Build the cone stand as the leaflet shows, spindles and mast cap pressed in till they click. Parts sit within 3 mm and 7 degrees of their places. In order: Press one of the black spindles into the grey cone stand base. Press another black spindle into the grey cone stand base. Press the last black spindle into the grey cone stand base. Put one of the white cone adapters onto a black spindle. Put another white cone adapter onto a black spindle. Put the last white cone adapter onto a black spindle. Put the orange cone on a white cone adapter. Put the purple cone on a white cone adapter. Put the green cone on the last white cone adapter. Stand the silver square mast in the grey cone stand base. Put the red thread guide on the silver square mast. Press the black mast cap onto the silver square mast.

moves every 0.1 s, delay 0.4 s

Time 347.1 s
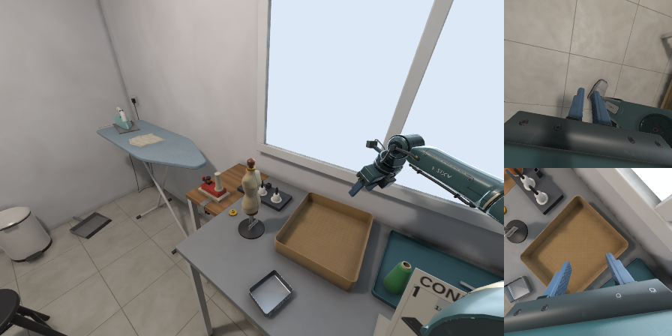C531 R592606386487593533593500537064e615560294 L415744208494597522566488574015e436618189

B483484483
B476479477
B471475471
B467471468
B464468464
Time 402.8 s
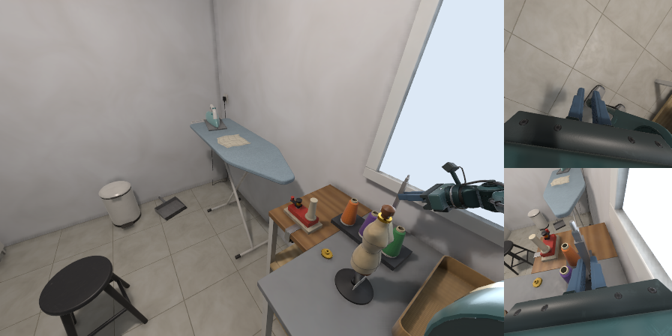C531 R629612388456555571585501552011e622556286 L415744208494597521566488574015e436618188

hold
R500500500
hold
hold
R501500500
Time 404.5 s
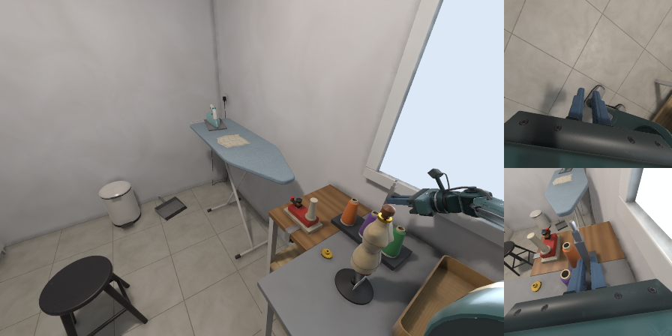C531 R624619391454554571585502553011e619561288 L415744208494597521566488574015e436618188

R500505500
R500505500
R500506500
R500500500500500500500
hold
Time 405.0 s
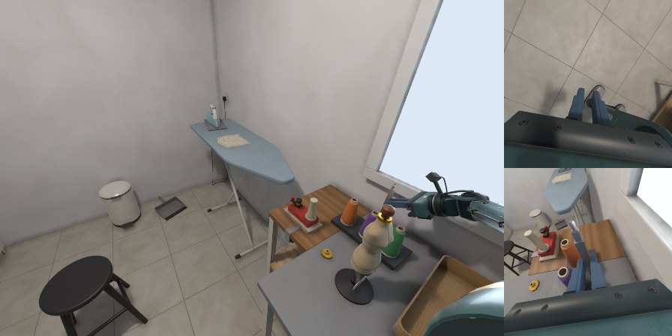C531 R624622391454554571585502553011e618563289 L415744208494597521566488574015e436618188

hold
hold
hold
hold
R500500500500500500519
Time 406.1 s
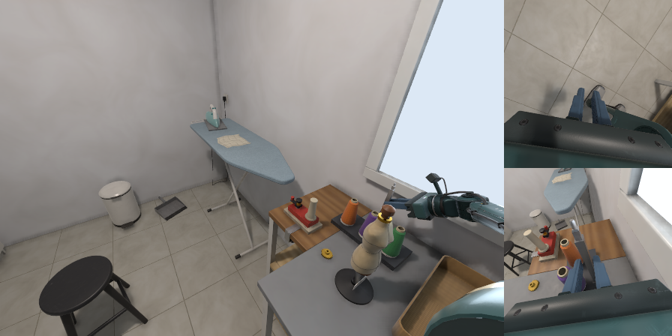C531 R624622391454553571585502553025e618564289 L415744208494597521566488574015e436618188

R498479484497493498500
R487475480495485496500
R478475480493478494500
R473479481491472492514
R473481482491470490500
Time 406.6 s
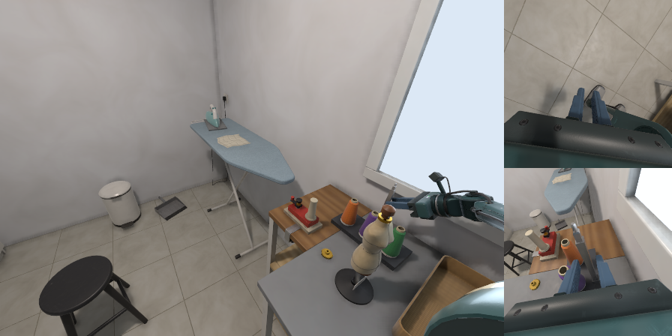C531 R625620389454554571585502553030e620561287 L415744208494597521566488574015e436618188

R475482482492469489500
R477483482494469489500
R478483483495469488500
R478483484496469487500
R478482484498469487500
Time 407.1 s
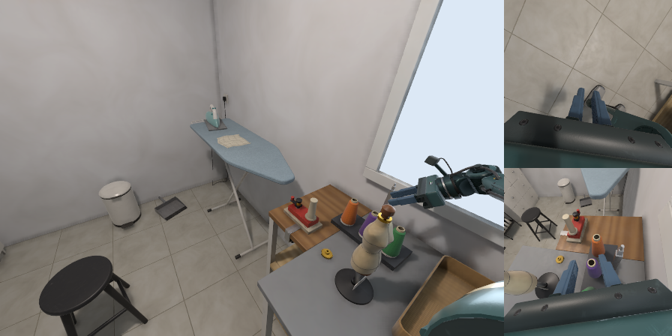C531 R614608379439568541556501583044e621554288 L415744208494597521566488574015e436618188

R480482484499472488500
R481483486500475490500
R484485489501481493500
R488489493501488495500
R494494496500494498500
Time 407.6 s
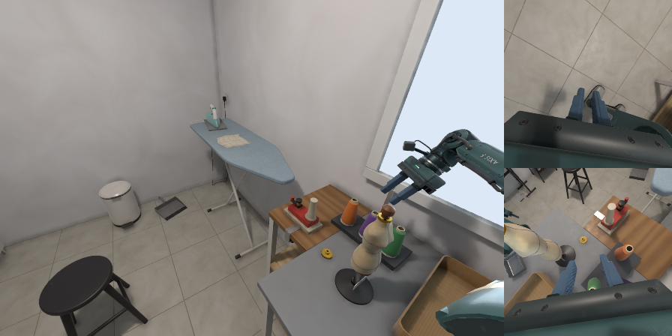C531 R603598370445584501503501600044e616553295 L415744208494597521566488574015e436618188

hold
hold
R500500500500500500500
hold
B498500499
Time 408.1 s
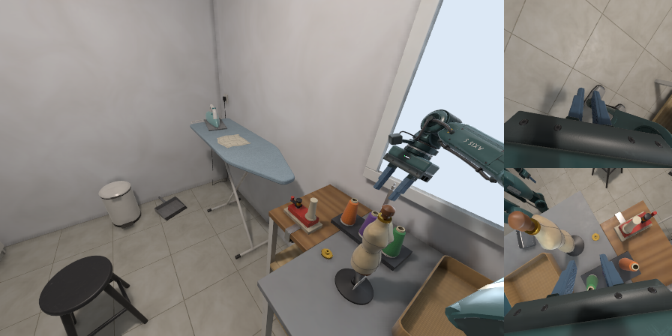C531 R596591365458590487473501596044e616551297 L415744208494597521566488574015e436618188

B491498495
B478496488
B464493481
B453492475
B444490470
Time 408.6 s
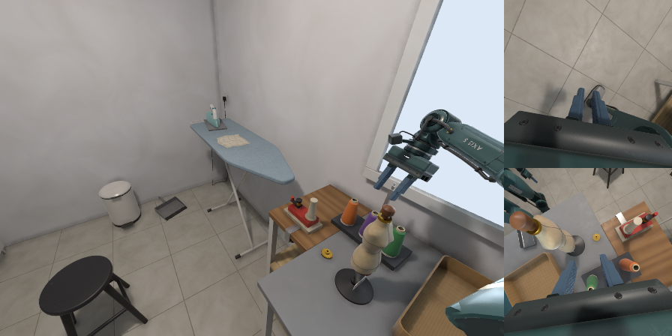C531 R596591364458590487473501596044e616551296 L415744207494598521566488574015e436618188

B439490467
B438489467
B440490468
B445491471
B453492475
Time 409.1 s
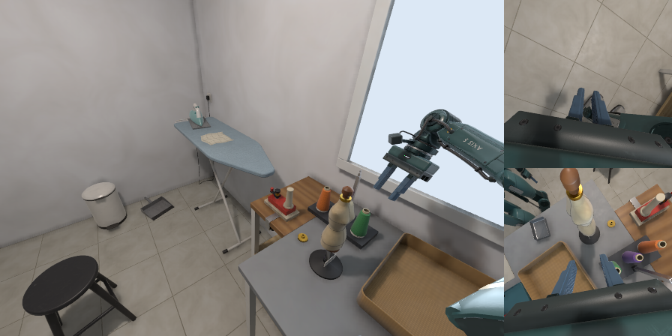C531 R596592364458590487473501596044e616551296 L415744207494598521566488574015e436618188

B465494481
B478496488
B491498495
B493495495
B484489489
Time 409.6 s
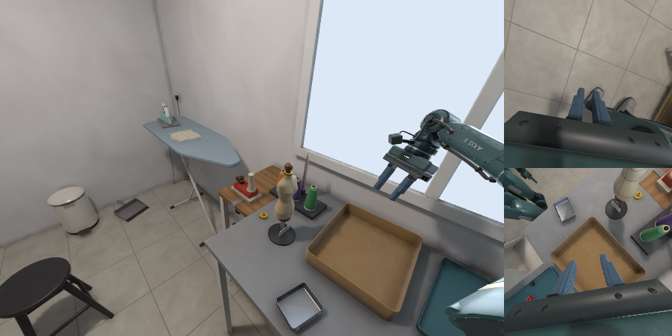C531 R596591365458590487473501596044e615551297 L415744208494597522566488574015e436618189

B470482481
B458477475
B451472470
B446470467
B444469466
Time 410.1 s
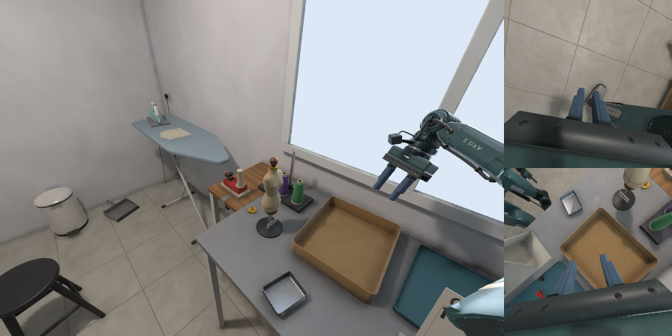C531 R596592364458590487473502596044e617551296 L416744207494598521566488574015e437618187

B447470468
B451472470
B459477475
B469482481
B481489488
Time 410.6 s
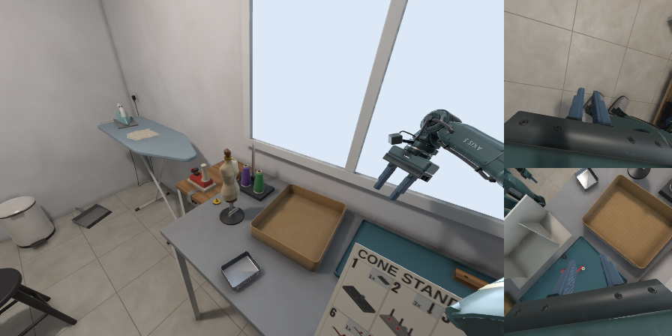C531 R596592364458590487473501596044e615551297 L415744208494597521566488574015e436618188

hold
hold
R498501501 B500500500
R498508499500498499500
R499517496501496498500
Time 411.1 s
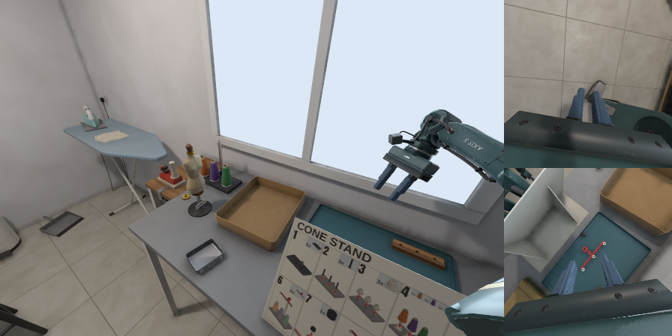C531 R596591365457590487473501596044e615551297 L415744208494597522566488574015e436618189

R495529494501491497500
R491538493502488495500
R491543493503485494500
R492543492503484494500
R491543493503483494500
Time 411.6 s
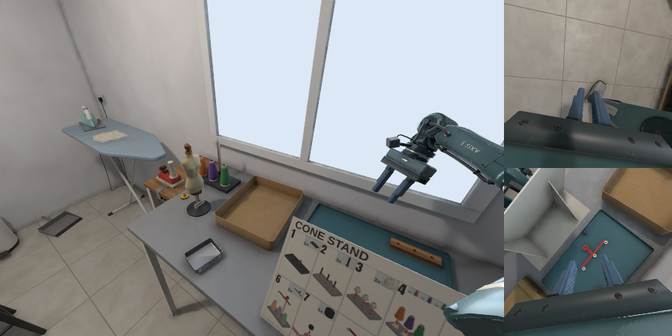C531 R595595364459590487471501596044e615551297 L415744208494597522566488574015e436618189

R491541493504483494500
R492541493504483494500
R492542493505483495500
R491545494505484495500
R491545494505485496500
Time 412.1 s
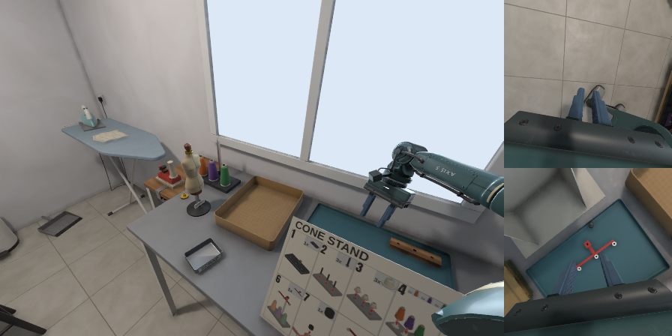C531 R591616360473594482447501585044e616556296 L415744208494597521566488574015e436618188

R491542494504487497500
R492536494503491498500
R493526496502496499500
R496517497
R498508499
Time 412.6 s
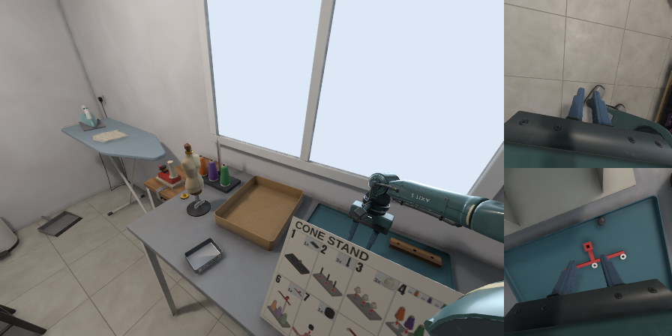C531 R586639356487598484424500565044e613562296 L415744208494597521566488574015e436618188

hold
hold
hold
R501505499
R502511498
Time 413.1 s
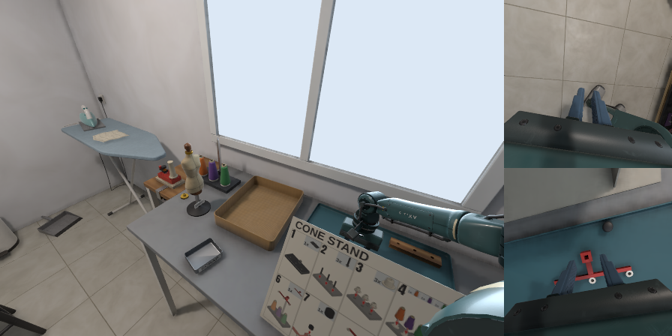C531 R583652354490598486419500559044e611567297 L415744208494597521566488574015e436618188

R501515497500499499500
R501516498
R500514499
R500511499
hold
hold
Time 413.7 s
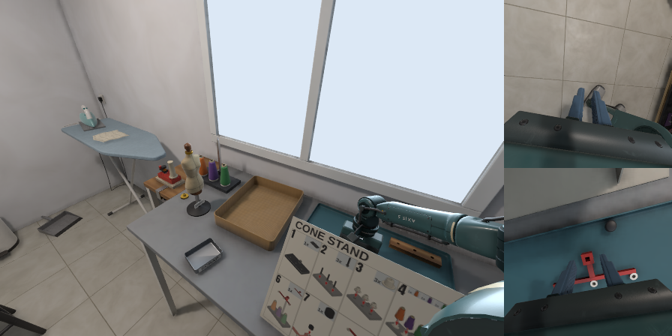C531 R583656354490598486419500559044e611568297 L415744208494597521566488574015e436618188

R500500500
R500500500500500500494
hold
R500500500500500500494
R500500500500500500494
hold
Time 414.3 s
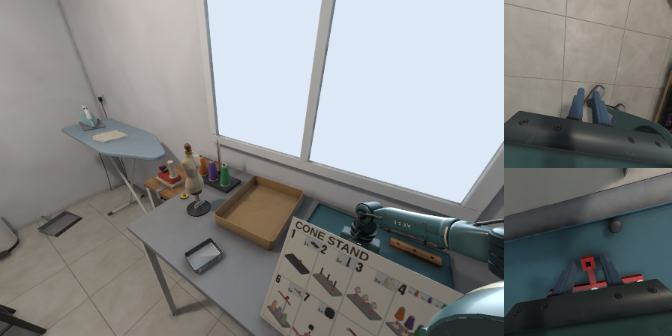C531 R583660353490599486419501558044e609570298 L415744208494597521566488574015e436618188

R500500500500500500494
hold
R500500500500500500494
hold
R500500500500500500494
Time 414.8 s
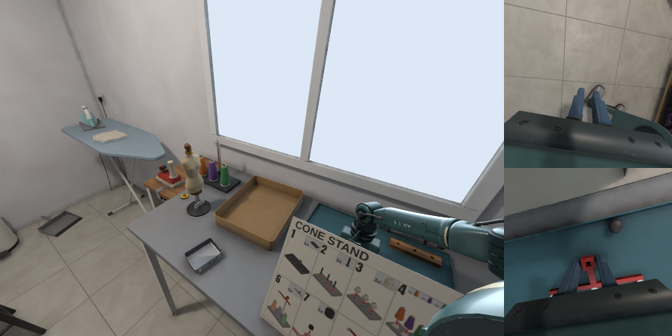C531 R584660353491599486419501558032e609570298 L415744208494597521566488574015e436618188

hold
R500500500500500500494
hold
hold
R500492500
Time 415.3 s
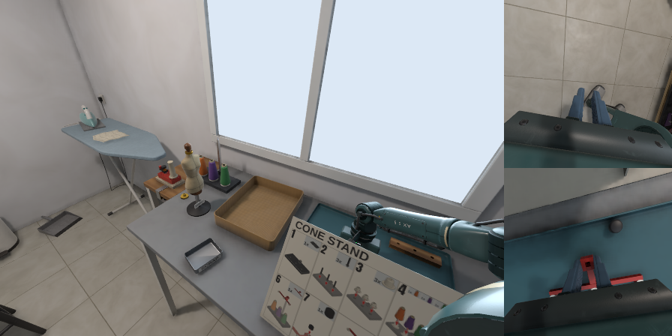C531 R584660353490599486419501558021e609571298 L415744208494597521566488574015e436618188

R500482501500502500500
R503470504500510501500
R507463507500519501500
R511461510500527500500
R512463511500532500500
R511465511500534501500
R511468511500533501500
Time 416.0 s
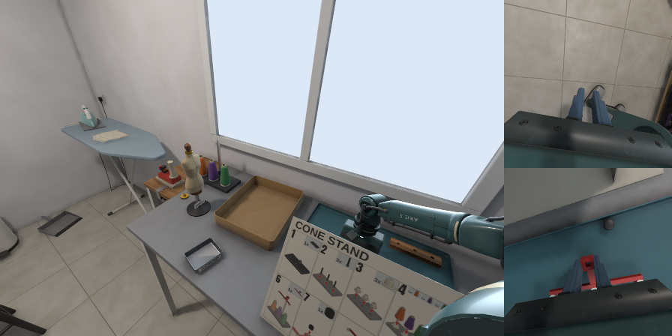C531 R584652354489598487425500566021e612567297 L415744208494597521566488574015e436618188

R511469511500533500500
R510471510500533500500
R510471510500534500500
R511472509500534500500
R511472510501533500500
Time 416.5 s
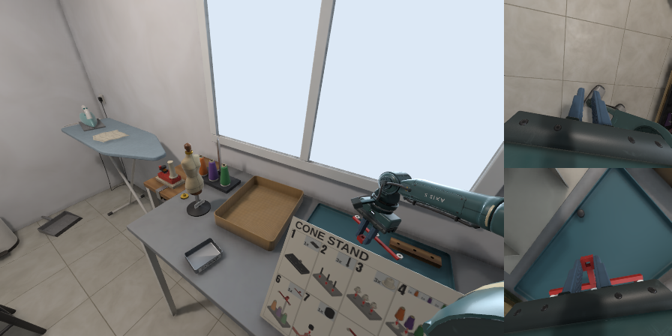C531 R591633360483598495473501596021e617559293 L415744208494597521566488574015e436618188

R511472510501533501500
R511471510500534501500
R511471510500534500500
R512471510500533500500
R512470510500534500500
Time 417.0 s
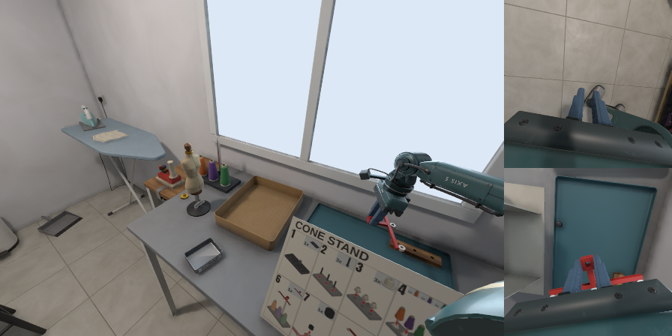C531 R596618365484599506533500594021e620553289 L415744208494597521566488574015e436618188

R513468510500534500500
R513468510500533500500
R513468510500530500500e497494507
R512471509500526501500
R509476507500519500500
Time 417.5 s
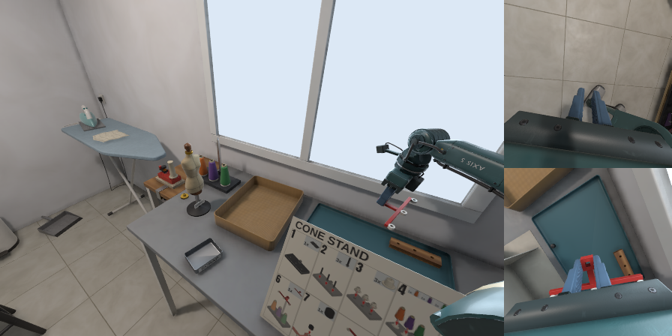C531 R602602370490598514582500557021e621550288 L415744208494597521566488574015e436618188

R507484505500513500500
R503491503
hold
R500500500500500500500
hold
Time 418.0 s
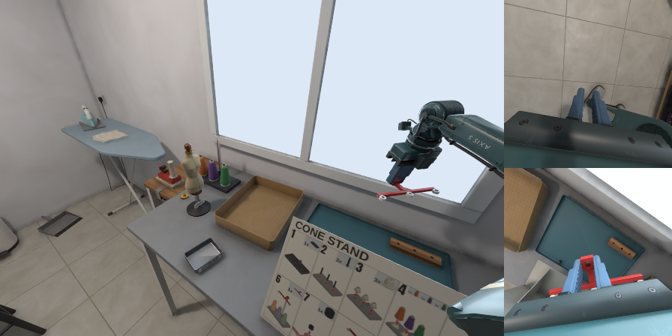C531 R608587375497599517599501515021e619548292 L415744208494597521566488574015e436618188

B501500501
B506504505
B516510513
B528518522
B539524531
B547530538
B552533541
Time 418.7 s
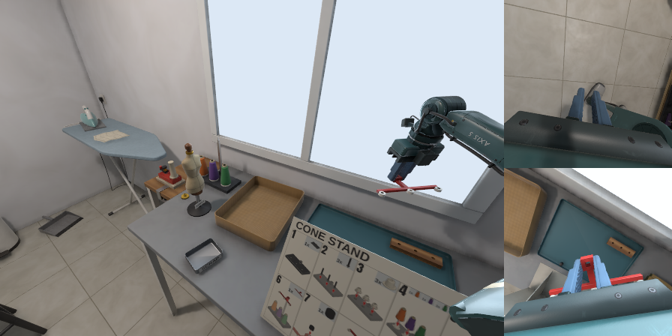C531 R609586376497598517599501512021e618548293 L414744208494597522566488574015e436618189

B554534543
B552533542
B547531539
B541527534
B532520526
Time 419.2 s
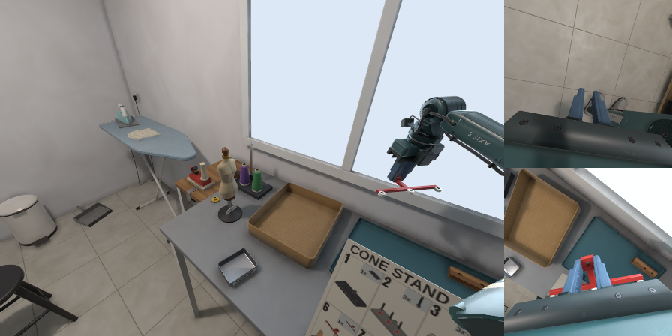C531 R609586375497598517599501512021e618548293 L415744208494597522566488574015e436618188

B521513517
B509505508
B508501506
B517500511
B531500520
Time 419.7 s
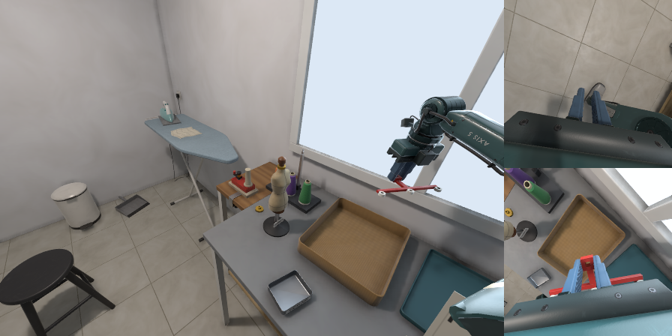C531 R609586375498599517599500512021e619548293 L415744207494598521566488574015e437618188

B545501529
B555502536
B561503540
B564503541
B563503540
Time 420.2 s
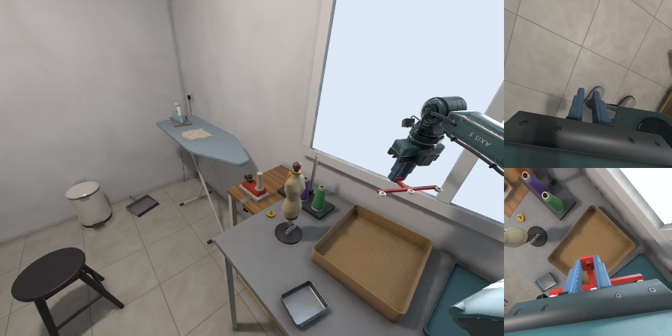C531 R609585376497598518599501512021e618548293 L415744208494597522566488574015e436618189

B559503539
B551503534
B541502527
B528501519
B515500510
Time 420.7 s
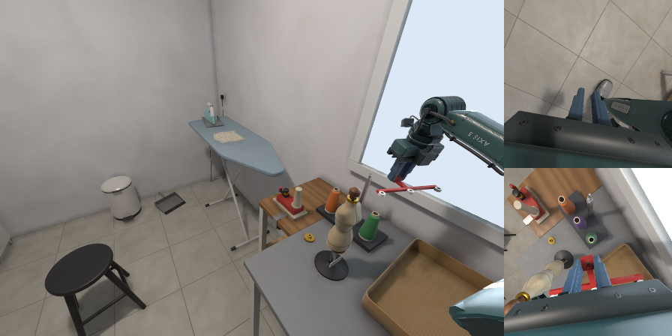C531 R609586375497599517599501512021e618548293 L415744208494597521566488574015e436618188

hold
hold
hold
hold
hold
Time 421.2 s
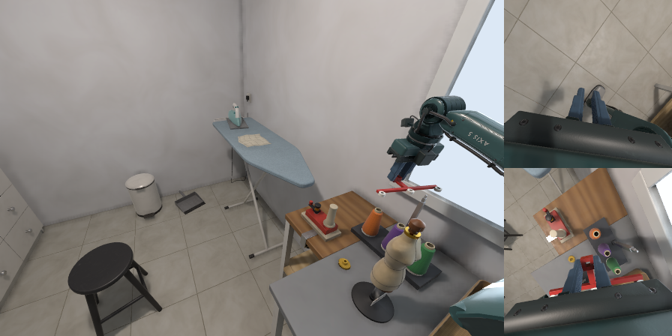C531 R609586375498599517599500512021e619548292 L415744207494598521566488574015e437618188

hold
hold
R503501501500506500500
R505502503500512500500
R508504504500521500500
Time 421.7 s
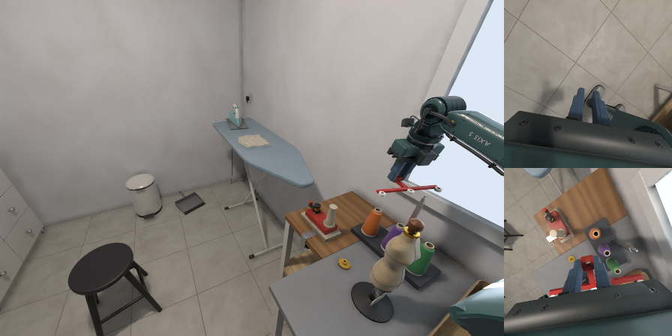C531 R609586375497598517599501512021e619548293 L415744208494597521566488574015e436618188

R510504504500528500500
R511505504500532500500
R511505504500533500500
R511504504500533500500
R511504503500534500500
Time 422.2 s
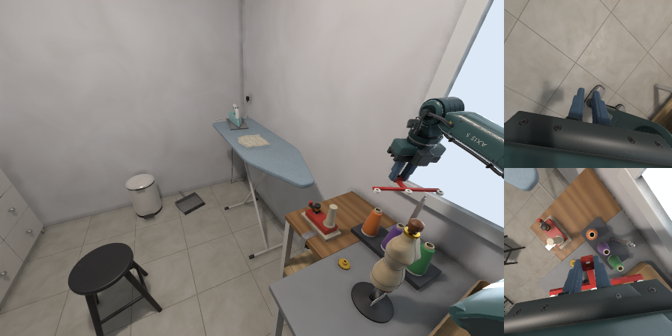C531 R611587377501599517599501489021e618548293 L415744208494597521566488574015e436618188

R510504503500534500500
R511505504500533499500
R512505505500530499500
R513506505500524500500
R514506505500514500500
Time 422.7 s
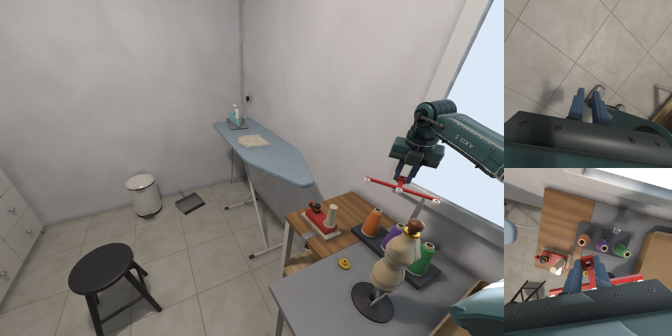C531 R617589379511599513575501434021e615550297 L415744208494597521566488574015e436618188

R514506506
R509504504
R503502502
hold
hold
